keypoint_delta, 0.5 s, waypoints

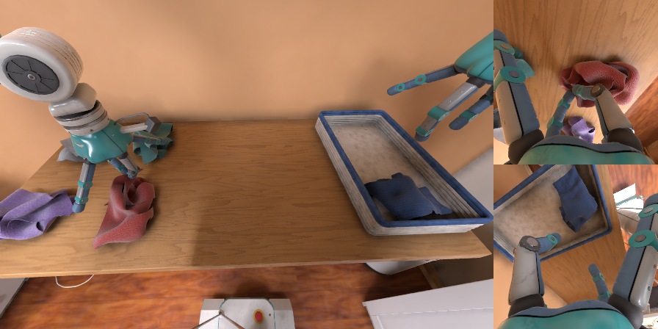R 300 164 222, 0 100 1, -94 0 -35, 63, tips 0 -37 124, 98 0 107, 0 39 123, -98 0 107. L -248 293 237, 1 100 1, 89 -1 -46, 0, tips 0 2 120, 98 0 107, 0 -11 123, -99 0 106. Base. Head 0 48. Camera 355, 0 74 67, 100 0 0

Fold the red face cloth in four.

R500500500496500498504500502t500500500i500500500m500500500r500500500 L510465497500500499500500498t500495497i500500500m500513493r499500499 B501500500 E500500
